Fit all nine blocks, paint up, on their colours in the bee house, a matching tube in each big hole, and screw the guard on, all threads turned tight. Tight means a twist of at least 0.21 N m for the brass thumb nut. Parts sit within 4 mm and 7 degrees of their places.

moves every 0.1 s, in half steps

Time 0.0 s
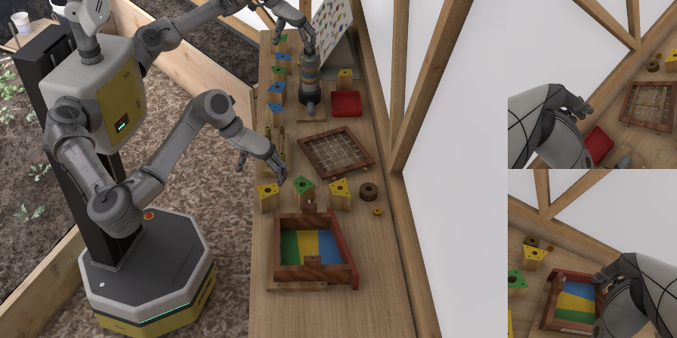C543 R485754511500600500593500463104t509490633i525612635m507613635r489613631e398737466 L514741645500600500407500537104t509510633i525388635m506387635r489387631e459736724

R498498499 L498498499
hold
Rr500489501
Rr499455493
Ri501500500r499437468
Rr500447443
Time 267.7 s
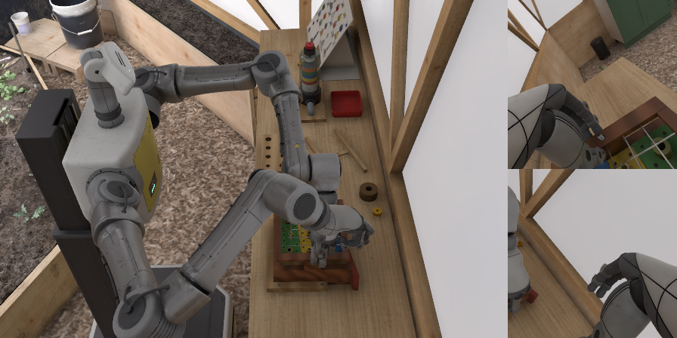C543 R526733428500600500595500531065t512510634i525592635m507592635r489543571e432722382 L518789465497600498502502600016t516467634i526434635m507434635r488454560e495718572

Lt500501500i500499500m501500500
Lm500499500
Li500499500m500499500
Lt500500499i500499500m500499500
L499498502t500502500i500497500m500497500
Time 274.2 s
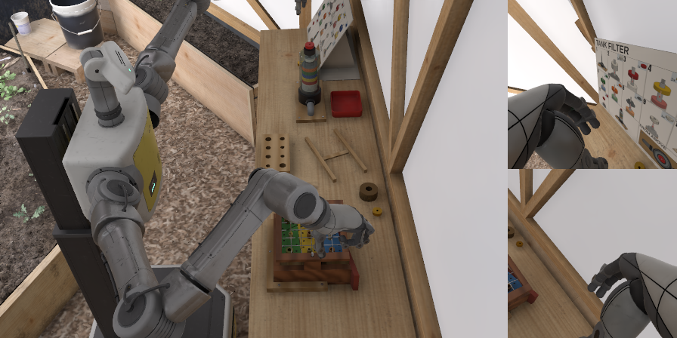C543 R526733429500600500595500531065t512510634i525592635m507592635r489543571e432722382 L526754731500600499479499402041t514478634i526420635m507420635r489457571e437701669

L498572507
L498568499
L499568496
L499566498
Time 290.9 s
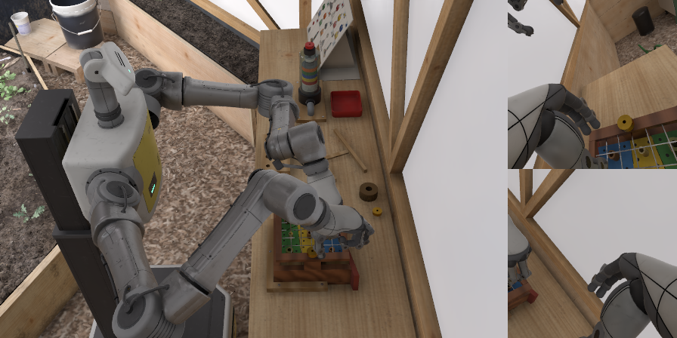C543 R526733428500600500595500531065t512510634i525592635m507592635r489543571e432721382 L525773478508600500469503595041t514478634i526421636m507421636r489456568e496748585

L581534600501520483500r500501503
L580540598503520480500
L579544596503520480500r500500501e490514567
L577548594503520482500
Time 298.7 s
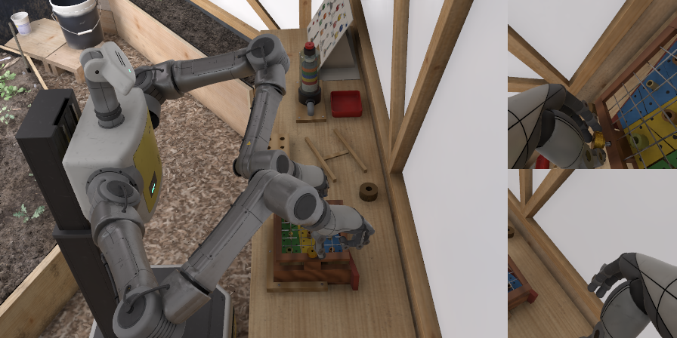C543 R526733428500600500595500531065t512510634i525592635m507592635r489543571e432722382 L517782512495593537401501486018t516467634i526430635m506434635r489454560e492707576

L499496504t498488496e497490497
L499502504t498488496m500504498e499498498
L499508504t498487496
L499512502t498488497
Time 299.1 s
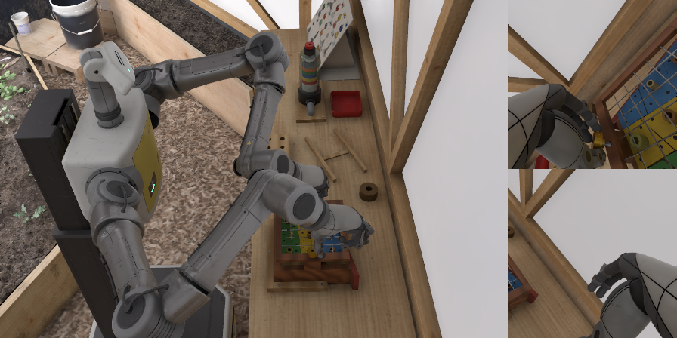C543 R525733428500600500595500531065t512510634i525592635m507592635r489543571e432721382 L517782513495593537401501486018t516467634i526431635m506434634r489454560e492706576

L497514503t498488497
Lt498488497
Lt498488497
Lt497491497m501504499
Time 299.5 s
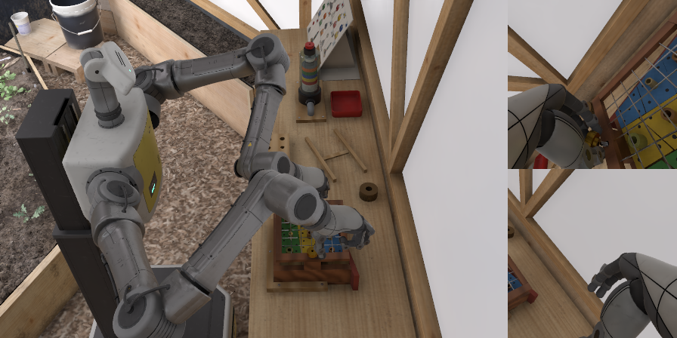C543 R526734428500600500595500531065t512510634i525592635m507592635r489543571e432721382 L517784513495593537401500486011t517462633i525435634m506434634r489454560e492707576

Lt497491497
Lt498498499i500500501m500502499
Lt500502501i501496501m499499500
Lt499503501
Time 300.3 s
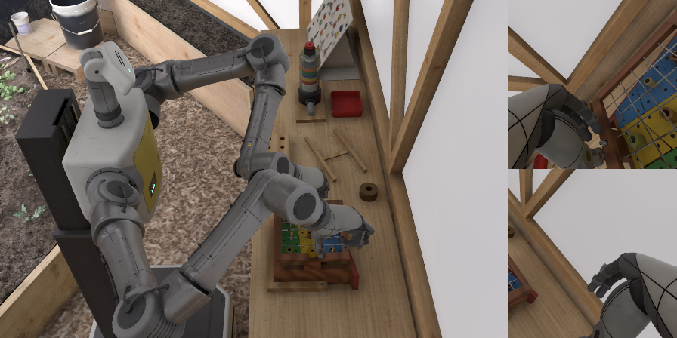C543 R526733428500600500595500531065t512510634i525592635m507592635r489543571e432721382 L517784513495593537401500486020t516467634i526430635m506431635r489455561e492707576

L499498502i500495501m500493501r500503507
Lt499505501r500502507
Lr500501505
Lm501499500
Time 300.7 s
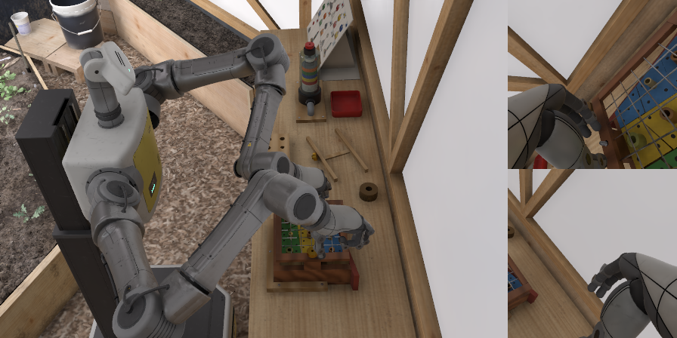C543 R526733428500600500595500531065t512510634i525592635m507592635r489543571e432721382 L517784513495593537401500486032t515473634i526425635m506425636r489457570e492707576

Lt500501500r500500502
L499498502496500499500r500500501
L497496503485500498500i500499500
L497496505477500498500
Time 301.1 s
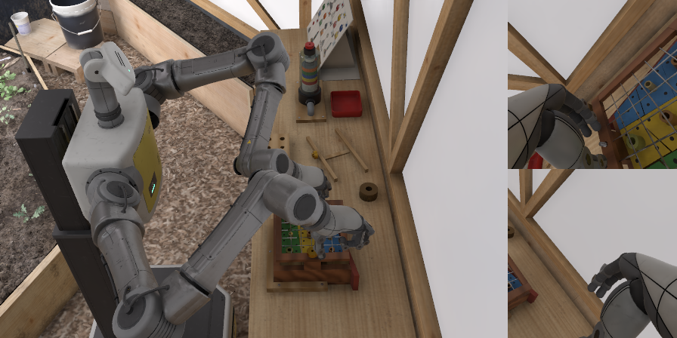C543 R526733428500600501595500531065t512510634i525592635m507592635r489543571e432721382 L517784512496595531401500486033t515474634i526425636m507424635r489457571e493707578

L496498507472500498500
L498498507470500496500
L497498505467500495500
L497500505472500496500
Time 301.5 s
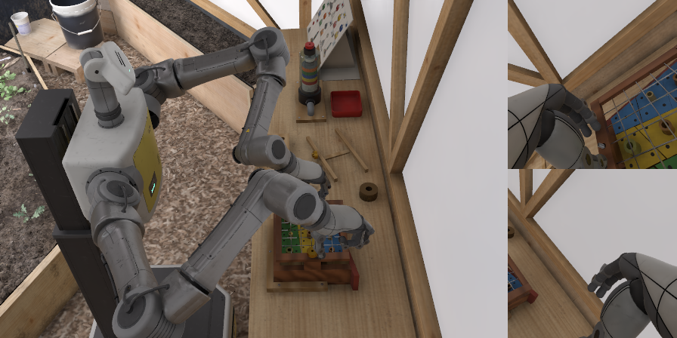C543 R526733428500600500595500531065t512510634i525592635m507592635r489543571e432721382 L517784512499600510401500486033t515474634i526425636m507424635r489457571e494710590

L497500505476500496500
L499500502483500499500e500508529
hold
hold
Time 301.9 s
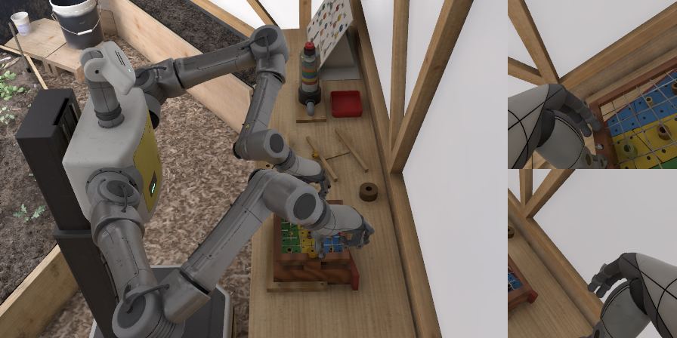C543 R526733428500600500595500531065t512510634i525592635m507592635r489543571e432721382 L517784512500600500401500486033t515474634i526425636m507424635r489457571e494712596

hold
hold
L497482505
L498466507
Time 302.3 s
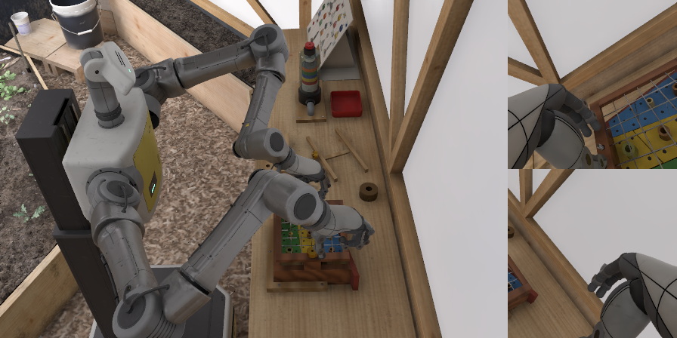C543 R526733428500600500595500531065t512510634i525592635m507592635r489543571e432721382 L517782512500600500401500486033t515474634i526425636m507424635r489457571e494711596

L500460506
L500466506
L499478504
hold
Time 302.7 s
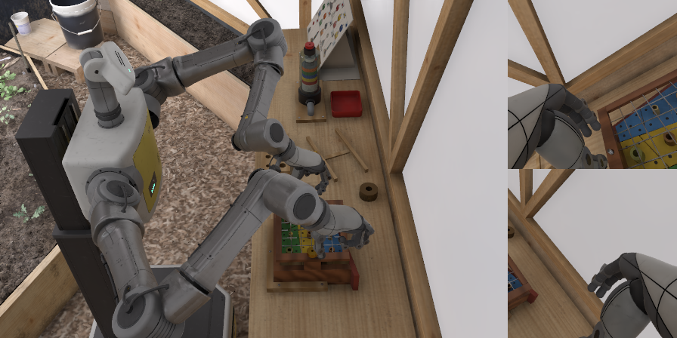C543 R526733428500600500595500531065t512510634i525592635m507592635r489543571e432721382 L517776513500600500401500486033t515474634i526424636m507424635r489457571e492707598

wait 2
Lt500501500i500498500m500501499
Lt498508501i498489502m499510494
Lt496521502i496477502m498521477
Lt495529500i495470500m499526458
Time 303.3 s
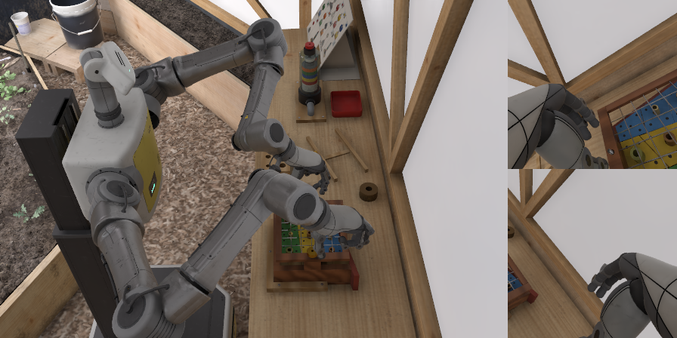C543 R526733428500600500595500531065t512510634i525592635m507592635r489543571e432721382 L517777513500600500401500486042t513483636i524412638m506436626r489457571e492707598

Lt496527497i494476497m501517456
Li494486497m501504474
Lm501502490
Lm500500495
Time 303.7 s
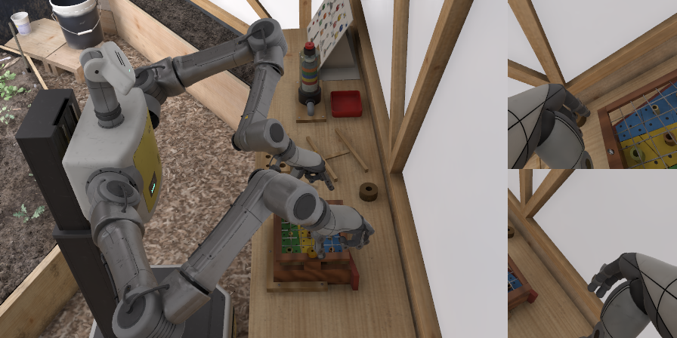C543 R526733428500600500595500531065t512510634i525592635m507592635r489543571e432721382 L517777513500600500401500486072t509509633i517389635m506452584r489457571e492707598

hold
L501502510500504500500t501494501i500504501
L503506524499510502500t502490501i500507501
L506512544497520505500t502488501i500509500
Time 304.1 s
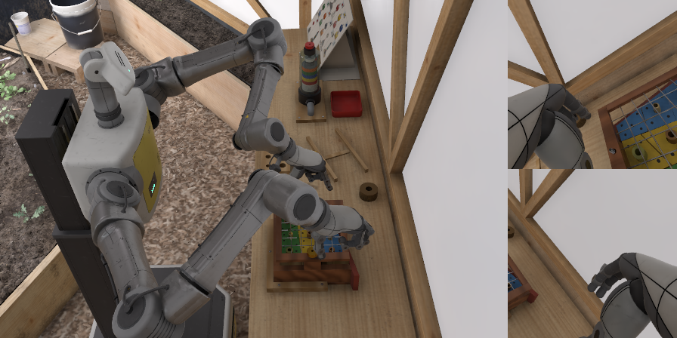C543 R526733428500600501595500531065t512510634i525592635m507592635r489543571e432721382 L518777515499600500401499489064t510504634i517396637m506453580r489457571e492708601

L512518563496530507500t502489500i500505499
L515526583493540512500t502490500i500504498
L518532601492550515500t502490500i500505499e457530639
L521536610489554513500t502489500i500507500e443528641
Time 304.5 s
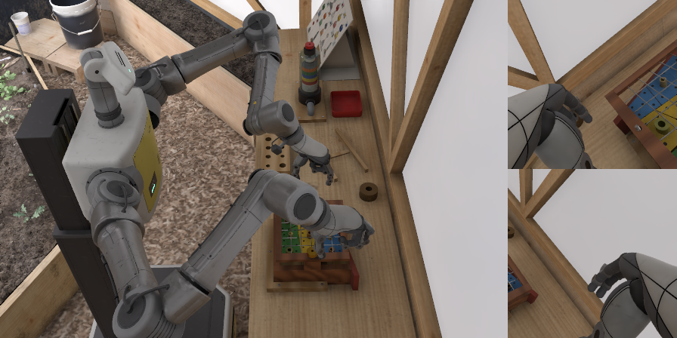C543 R526733428500600501595500531065t512510634i525592635m507592635r489543571e432721382 L521783531491600498402491517046t512491634i517403635m506453580r489457571e487714624

L523538616485556515500t502490500i500509500e432526634
L523538616484558515500t502490500i500510500e432518611
L523538618484558515500i499511500
L525538616483556513500t500499500i499505500
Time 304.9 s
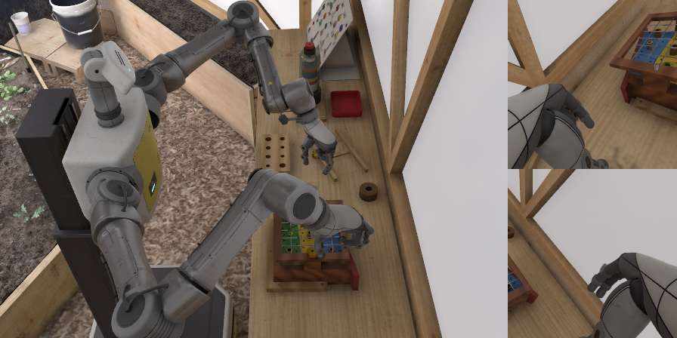C543 R526733428500600500595500531065t512510634i525592635m507592635r489543571e432721382 L525791554478597494419485556028t514479634i516415636m506453580r489457571e473717648

L527536615481554512500t500501500i500505500
L526536611481552512500t500499500i500504500
L523536608478552510500t499501500i500502500
L518532599478548510500t500495499i500507499m500500499r500500499
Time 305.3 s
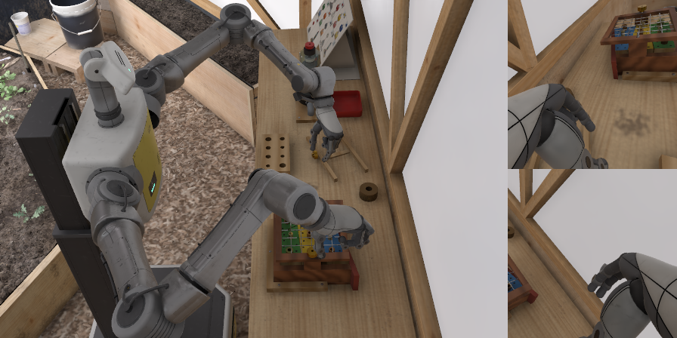C543 R526733428500600500595500531065t512510634i525592635m507592635r489543571e432721382 L530799577468594490446490584026t514479634i516420636m506453580r489457571e467725656

L514528584482542509500t500498500i500501500m501500500r500500501
L510522564485534506500t500496499i500505499r500499500
L504516545489524505500t500501500i500498500m500500501r500500501
L501508527493516504500
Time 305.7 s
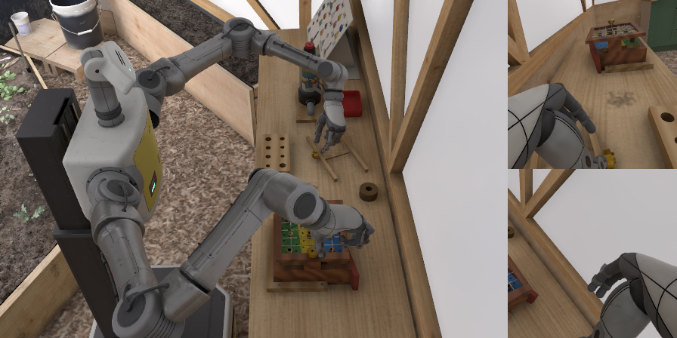C543 R526733429500600500595500531065t512510634i525592635m507592635r489543571e432721382 L532804592461591487468500595021t514476633i516424635m507453580r489456571e469736655

L499502513
hold
hold
hold
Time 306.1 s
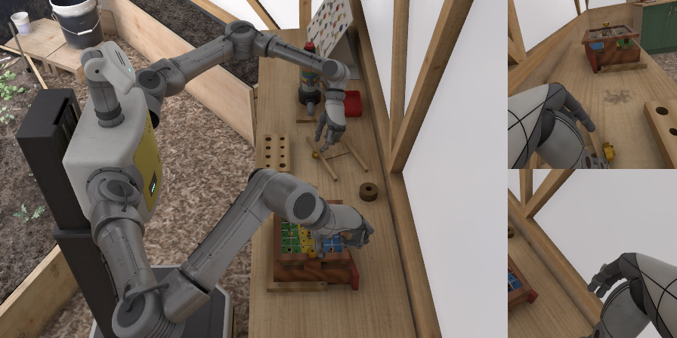C543 R526733428500600500595500531065t512510634i525592635m507592635r489543571e432721382 L533804593460591487471501596024t514477634i516421635m507453580r489457572e470738654

hold
hold
L499500498
hold
L498498499
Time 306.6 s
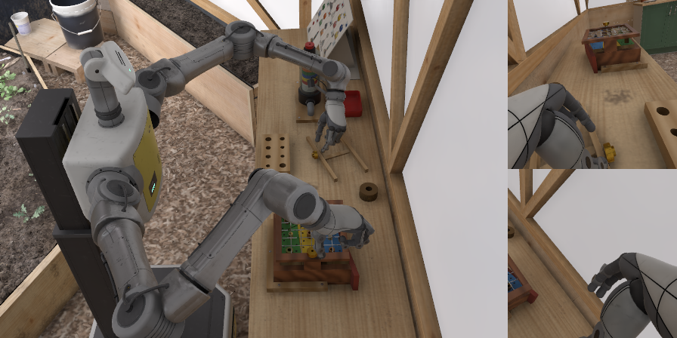C543 R526733428500600500595500531065t512510634i525592635m507592635r489543571e432721382 L533804593460591487471500596024t514477634i516421635m507453580r489457572e470738654

hold
hold
L489512497500498500500
L481526493
L479530493500498500500e497510503
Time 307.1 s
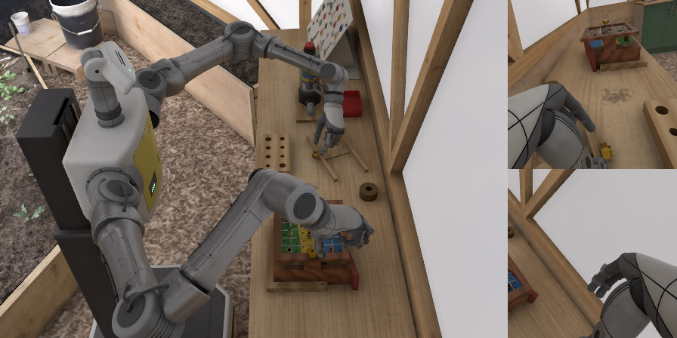C543 R526733428500600500595500531065t512510634i525592635m507592635r489543571e432721382 L531807592460591487470500596024t514477634i516421635m507453580r489457572e469739655

L482526495500498500500e497506503
L486522496e500504500
L489516497e500510500
L496508499e501510498
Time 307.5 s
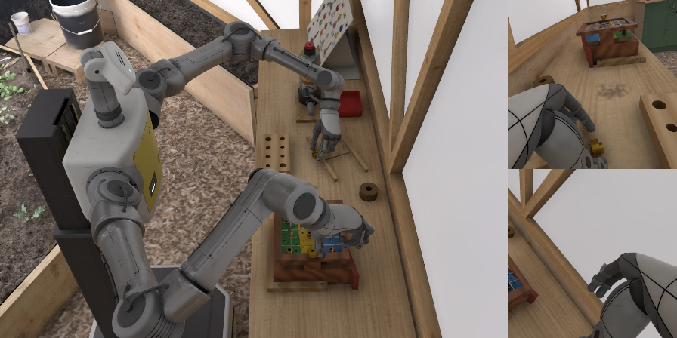C543 R526733428500600500595500531065t512510634i525592635m507592635r489543571e432722382 L528812591460591487470500595024t514477634i516421635m507453580r489457572e468740656

Le501508498
hold
hold
L498496501t500499500i500501500
Lt501496500i500504500
